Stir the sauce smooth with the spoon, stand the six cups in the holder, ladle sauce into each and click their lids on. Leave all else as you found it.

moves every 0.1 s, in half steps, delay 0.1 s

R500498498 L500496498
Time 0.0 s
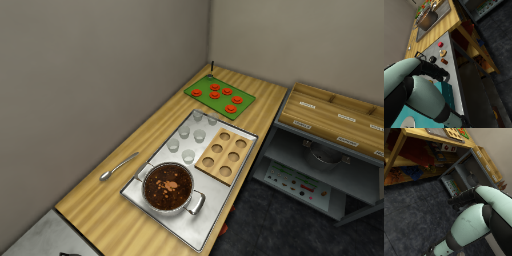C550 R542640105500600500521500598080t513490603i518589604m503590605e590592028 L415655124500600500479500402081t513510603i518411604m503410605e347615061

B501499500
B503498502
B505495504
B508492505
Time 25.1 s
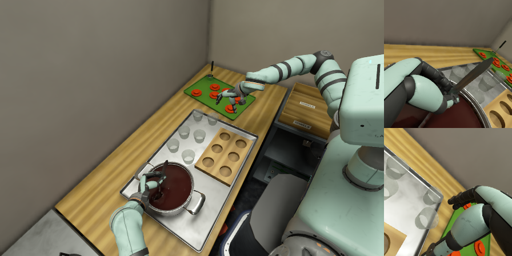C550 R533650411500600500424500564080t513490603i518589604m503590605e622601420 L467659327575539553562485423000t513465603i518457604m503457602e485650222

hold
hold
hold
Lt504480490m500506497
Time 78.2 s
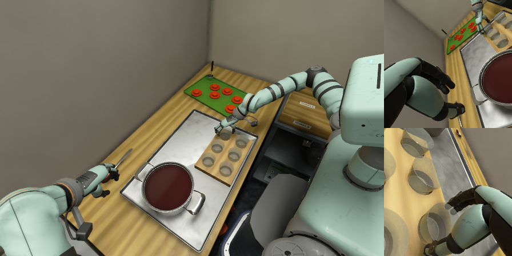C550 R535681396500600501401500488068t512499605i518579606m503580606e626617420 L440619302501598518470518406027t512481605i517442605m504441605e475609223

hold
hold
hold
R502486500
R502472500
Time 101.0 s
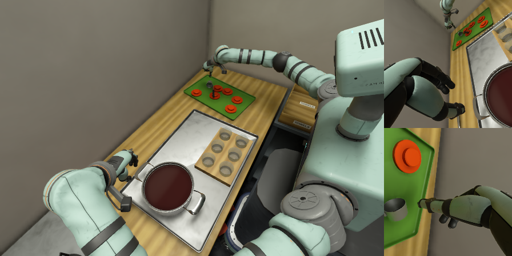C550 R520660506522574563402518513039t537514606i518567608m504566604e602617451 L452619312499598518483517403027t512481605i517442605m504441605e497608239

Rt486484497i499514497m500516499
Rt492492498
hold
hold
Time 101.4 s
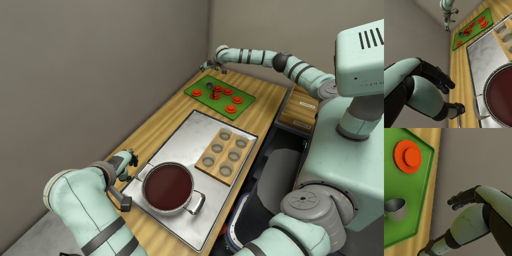C550 R520660506522574563402518513080t514491604i518589604m504589605e602617451 L452619312499598518483517403027t512481605i517442605m504441605e497608239

R504510501t499506501i500492501m500494500
R504522503t500512501i500486501m500488500
R503532505498500498500t500509501m500487500
R505538507t500506500i500496500m500495500
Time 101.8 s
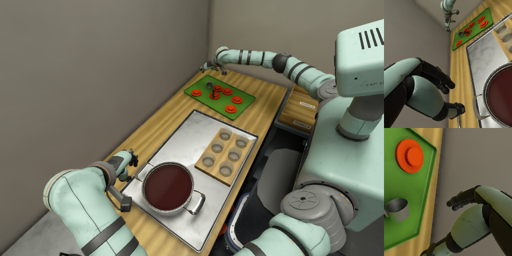C550 R520664507522575563403518513069t513498605i517578606m504581605e601620451 L452619312499598518483517403027t512481605i517442605m504441605e497608239

R505540507500500498500t500505500i500498500m500495500
R505540505500500498500t500507500i500496500m500498500
R505540505498500498500t500502500i500499500
R505540507498498498500t500508500i500495500m500497500
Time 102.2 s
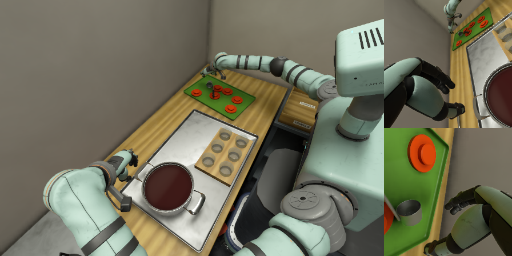C550 R521674509524575562403520513057t513504605i517574605m504576605e599624449 L452619312499598518483517403027t512481605i517442605m504441605e497608239

R503538505500498498500t500499500i500501500m500499500
R504536503500500498500
R504534501
R502532498
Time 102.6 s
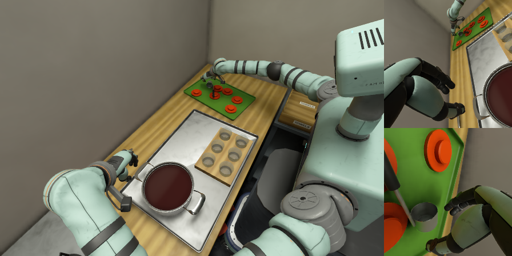C550 R521683510525574562403522513056t513505605i517574605m504574605e596628447 L452619312499598518483517403027t512481605i517442605m504441605e497608239

R502528498
R502522498
R502510498
hold
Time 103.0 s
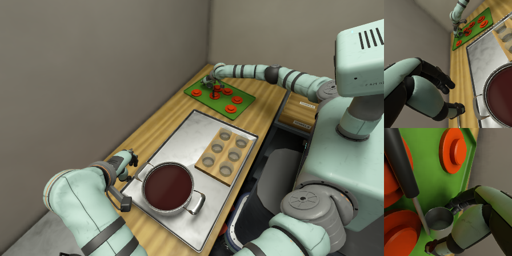C550 R521689510525574562403522513057t513504605i517574605m504574605e594631446 L452619312499598518483517403027t512481605i517442605m504441605e497608239

hold
Rt500503500i500498500m500497500
Rt500508500i500492500m500492500
Rt500512500i500488500m500488500
Rt500511500i500489500m500489500
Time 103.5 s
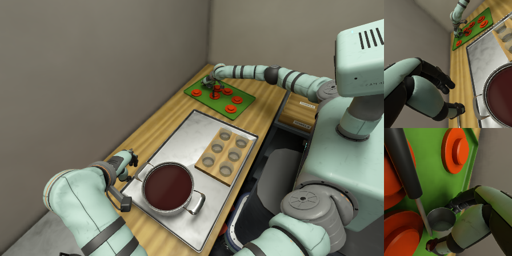C550 R521689510525574562403522513044t513511605i517567605m504567605e594631446 L452619312499598518483517403027t512481605i517442605m504441605e497608239

Rt500506500i500497500m500498500
Rt501515497i500492498m500497499
Rt502525493i500486496m500494497
Rt502525493i500484496m500492498
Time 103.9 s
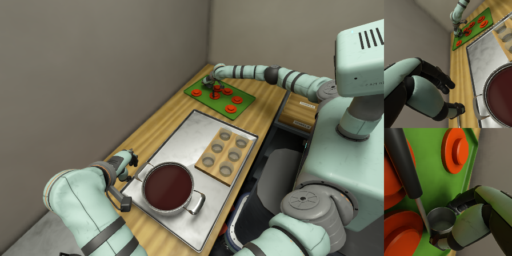C550 R521689510525574562403522513034t513517604i518564605m504563605e594631446 L452619312499598518483517403027t512481605i517442605m504441605e497608239

R502494498t502525493i500481496m500489498
R502484498
R502468498
R504450499t502523493i499485496m500492497
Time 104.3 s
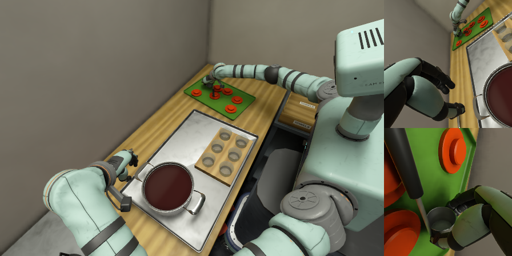C550 R521686510525574562403522513033t513517604i519563605m503562605e595630447 L452619312499598518483517403027t512481605i517442605m504441605e497608239

R504436499t502519495i498488497m500494498
R502444498t501515497i499490498m500495499
R503462496t501513497i499491498m500496499
R502478498
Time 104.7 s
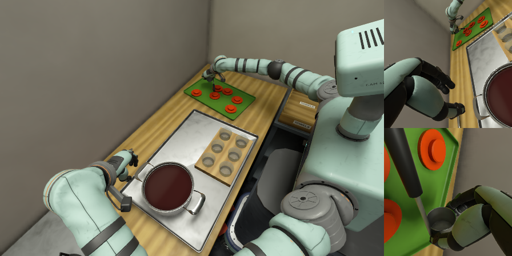C550 R521675510525574562403522513034t513516604i518563605m503562605e598625449 L452619312499598518483517403027t512481605i517442605m504441605e497608239

Rt501512497
Rt501516497i499489498m501495499
Rt502521495i500486497m501493498
R503496496t502525493i500483496m501492498
R500496486494500501500
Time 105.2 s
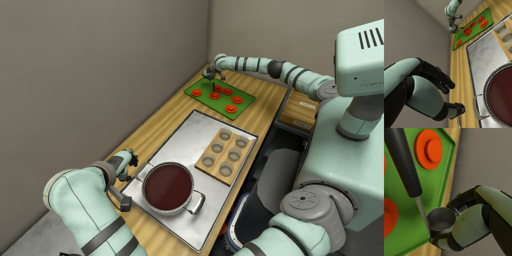C550 R521675510525574562403522513033t513516604i518563605m504562605e598625449 L452619312499598518483517403027t512481605i517442605m504441605e497608239

R496494473488500502500
R492492452479500503500t502523494i499484496
R485492431471500503500t502521494i499485496m500493498e498490500
R483492420467500505500t501520495i499487497
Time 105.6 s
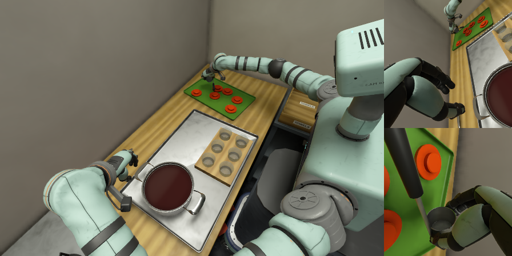C550 R519674502524582552403522510033t513516604i518563605m504562605e598623450 L452619312499598518483517403027t512481605i517442605m504441605e497608239

R482492416465500504500t501518496i499488498m500494499
R482494414463500504500t501517497
R482494414461500506500t501516497i499489498m500495499
R482494414461500506500t501515497
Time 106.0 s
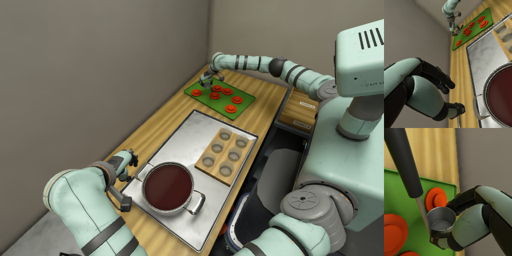C550 R514674483521593529402520504034t513516605i518563606m504562605e598623449 L452619312499598518483517403027t512481605i517442605m504441605e497608239

R482494414463500504500t501514497i499490498
R482494414463498504500t501513497i499491498m500496499
R482494416463498506500
R482496416463500506500t501514497
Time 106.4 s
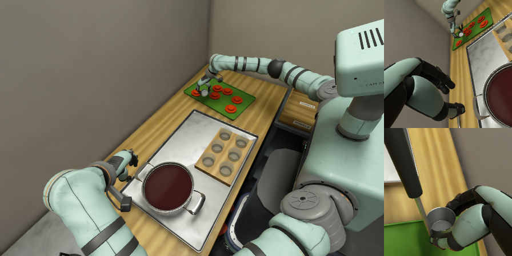C550 R509673461516599499401516497034t513516604i517563605m503562605e597625448 L452619312499598518483517403027t512481605i517442605m504441605e497608239

R482496416461500506500t501518496i500488497m501494498
R482496414461500504500t502521495i500486497m501493498
R482496416463500504500t502522495
R482496416463500506500t502522494
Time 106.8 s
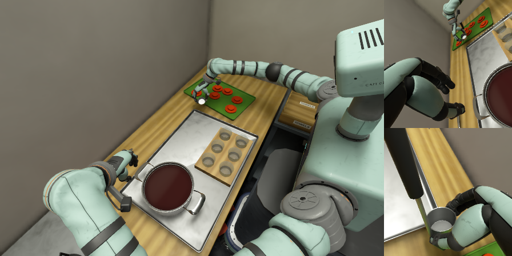C550 R505673444513596475401512494033t513516604i518562605m504562605e594630446 L452619312499598518483517403027t512481605i517442605m504441605e497608239

R484496416463500506500e484522485
R482496416463500506500t502520495
R482498416463500504500i499487497
R484502416465500504500t501518495m500494498
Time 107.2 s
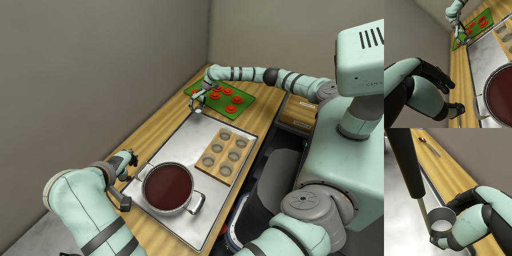C550 R500672424510585449401506491033t513516604i518563605m504562605e591635443 L452619312499598518483517403027t512481605i517442605m504441605e497608239

R483508420466500507500t501517496i499488497
R488534441473500504500i499489498m500495499
R494556463483500503500
R499550482491500503500t502518496i500488498
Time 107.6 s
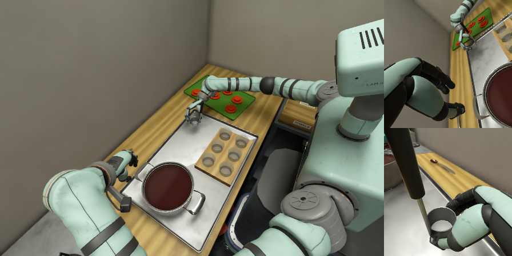C550 R496678408508572431400501490034t513516604i517563605m504562605e589645437 L452619312499598518483517403027t512481605i517442605m504441605e497608239

R503532496m500494498
R504514501
hold
Rt501517497i499489498
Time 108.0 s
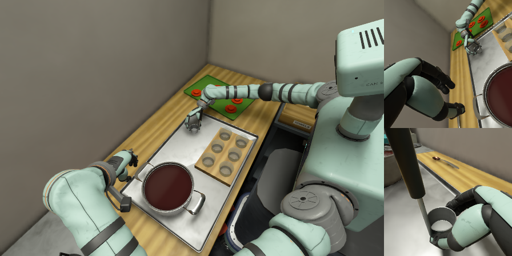C550 R495684407507571429400500490033t513516604i518563606m503562605e588648435 L452619312499598518483517403027t512481605i517442605m504441605e497608239

hold
hold
hold
R504496503
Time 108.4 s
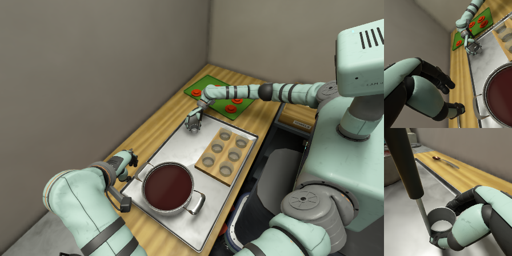C550 R495684407507571430400500490034t513516605i518563606m503562605e588648435 L452619312499598518483517403027t512481605i517442605m504441605e497608239

Rt502515497i499490498m501495499
hold
hold
R502506500t501515497
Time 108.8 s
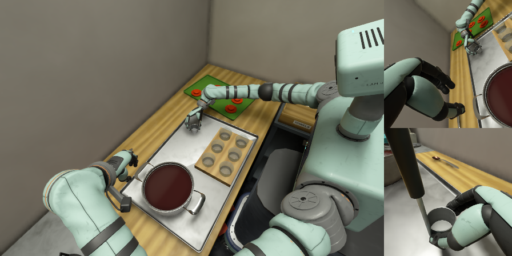C550 R496684407507571430400500490034t513516605i517563605m504562605e588648435 L452619312499598518483517403027t512481605i517442605m504441605e497608239

R502516500
R504520501
R504520501
R502516500
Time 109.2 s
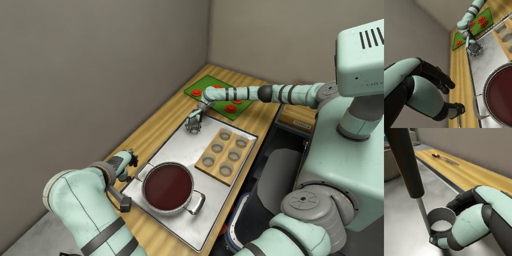C550 R496689407507571430400500490034t513516605i517563605m504562605e588650433 L452619312499598518483517403027t512481605i517442605m504441605e497608239

R502512500t500511498i500492498m500496499
Rt500504500i500497500m500499500
Rt500499500i500501500m500501500
Rt500499500i500501500m500502500
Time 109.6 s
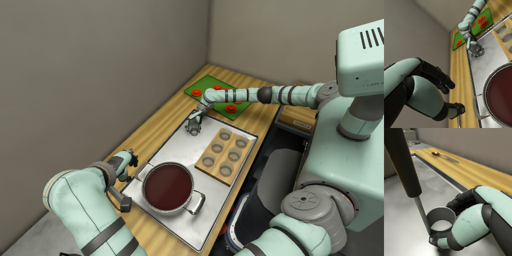C550 R495691407507571430400500490036t514514605i517564606m504563605e587651432 L452619312499598518483517403027t512481605i517442605m504441605e497608239

Rt500498500i500502500m500502500
Rt500498500i500502500m500503500
Rt500494500i500505500m500507501
Rt499490500i500510500m499514501
Ri500509500m499516500
Rm499515500
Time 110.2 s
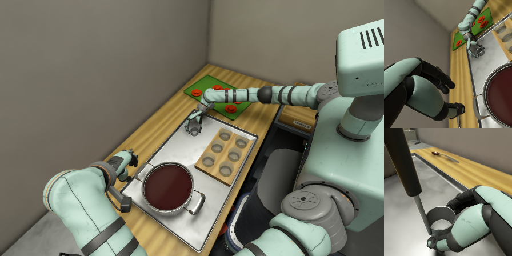C550 R496691407507571430400500490052t513507605i517572606m504571605e587651432 L452619312499598518483517403027t512481605i517442605m504441605e497608239

Rm499510499
hold
R502496500m498503500
R501488508m498500500
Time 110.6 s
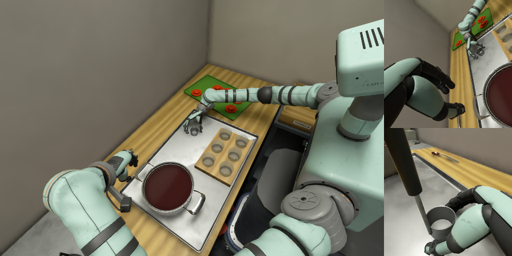C550 R495691407507571430400500490063t512503605i517575606m504582604e587651432 L452619312499598518483517403027t512481605i517442605m504441605e497608239

R501478518m499499501
R499464530m500494501
R500454538m501494501
R503452543m501495500
